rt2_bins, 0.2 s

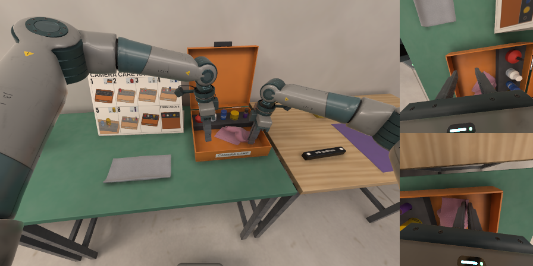R 651 -239 22, 1 8 -100, -99 10 0, 9. L 611 -31 106, 1 -8 -100, 99 10 0, 53. Base. Head 0 44. Camera 137 -1 561, 72 0 -69, 0 -100 0

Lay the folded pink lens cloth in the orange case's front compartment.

0 131 128 128 128 129 128 244 128 128 128 128 128 128 149 128 128 128 128 128
